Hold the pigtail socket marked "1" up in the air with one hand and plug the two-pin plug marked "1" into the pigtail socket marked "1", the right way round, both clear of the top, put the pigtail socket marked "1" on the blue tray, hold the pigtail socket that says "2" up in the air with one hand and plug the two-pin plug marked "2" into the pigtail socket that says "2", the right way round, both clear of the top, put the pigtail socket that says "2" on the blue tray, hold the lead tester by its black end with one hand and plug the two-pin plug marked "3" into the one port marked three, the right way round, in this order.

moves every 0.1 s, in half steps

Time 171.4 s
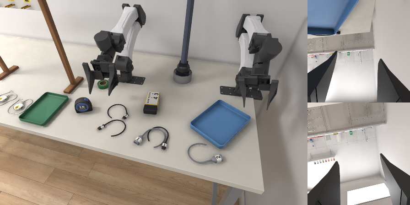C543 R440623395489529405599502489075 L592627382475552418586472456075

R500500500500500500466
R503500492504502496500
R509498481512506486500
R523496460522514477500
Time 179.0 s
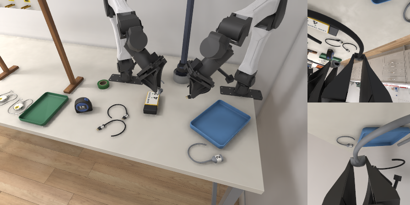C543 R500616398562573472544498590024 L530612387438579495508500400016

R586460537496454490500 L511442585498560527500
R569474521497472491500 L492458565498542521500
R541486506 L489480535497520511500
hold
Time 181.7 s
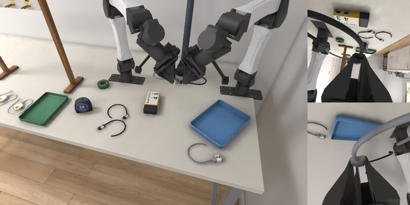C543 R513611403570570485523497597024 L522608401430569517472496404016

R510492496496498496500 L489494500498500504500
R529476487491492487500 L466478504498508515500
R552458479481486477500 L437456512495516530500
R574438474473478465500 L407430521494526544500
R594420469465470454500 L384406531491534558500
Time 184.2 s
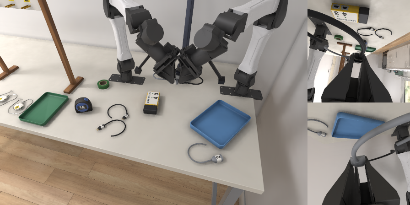C543 R513610402572568484524498597024 L518607400427567517474496404016

R479502504503510506500 L489462453484484515500
R486502505 L487462460
R505498506503500497500 L477460469488494519500
R518494502500496492500 L467458476488500522500
R516492499500496492500 L467456476488500525500
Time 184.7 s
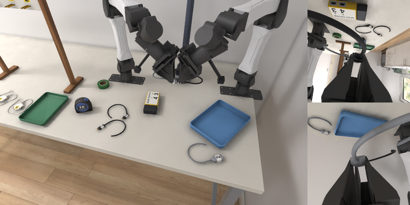C543 R512609401571568481525501597024 L518606399426566514476494403016

R516492499
hold
hold
L467458479488500522518
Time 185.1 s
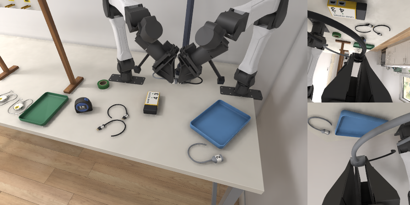C543 R512609401571568481525501597024 L518605399425565514476494403016

L467456479
L468456481489500521500
L479464484492500515500
L485458473494496511500
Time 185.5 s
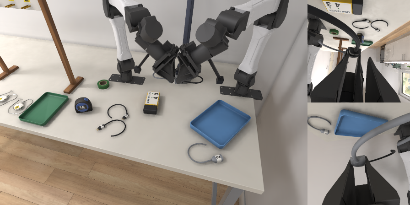C543 R512609401571568481525501597024 L516603397423563512477490403034

L490454457494492505500
L504472419496482493500
R514494498499498496500 L522508386499472479500
R519492496491500503500 L536542368502466470500
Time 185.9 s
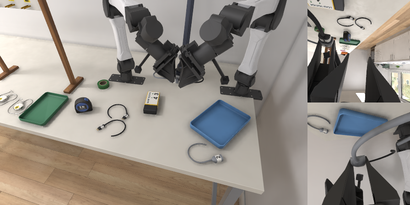C543 R513608401572567481525501597024 L517599381426568500489489401034

R521490494484504512500 L547560369504466469506
R530496491481518526500 L554572373504466469500
R542500486482534533500 L557578379504468469500
R563504482485552528500 L561586386507470469500
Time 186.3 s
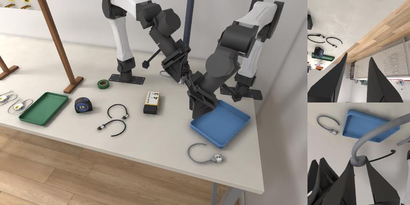C543 R519609399555576465537516592024 L527613357443581488509491401040

R580506477488566514500 L564592396508474471500
R601518471492574497500 L568600409509476472500
R620532464493576484500 L568604423508478473500
R627554463495566474500 L556592448506484480500
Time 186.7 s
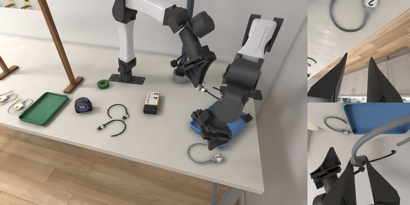C543 R537614394533573440575519564024 L539631342459590485522494403040

R629574465497556470500 L538570467505490487500
R616592466498542472500 L522542485
R603604464500534473500 L510522493502498496500
R580612469502524479500
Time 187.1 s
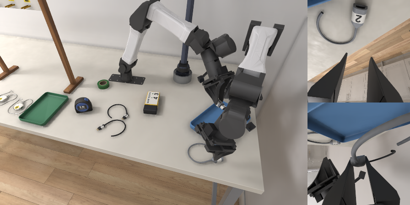C543 R556629388527568432590506543023 L542637339463592485525494403040

R563612477502516485500
R543594484502508490500
R529572490502504493500
R516552493
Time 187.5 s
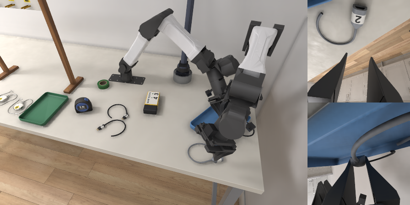C543 R564648384527567431594498535023 L542637339463592485525494403040

R514542500
R508532503
R503526500
R499520501
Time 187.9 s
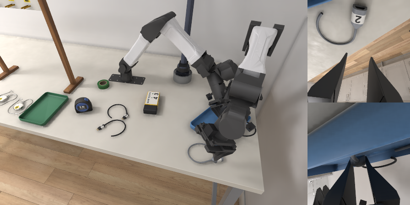C543 R566652384528566431593497536023 L542637339463592485525494403040

hold
R498520507
hold
R496518504503500503517 L507508502
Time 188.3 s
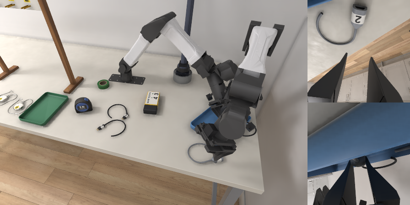C543 R566652383529566431593497536023 L542637339463592485525494403040

L521510511503498494500
L537514523506498489500
L547524527505498487500
L544536524503500489500
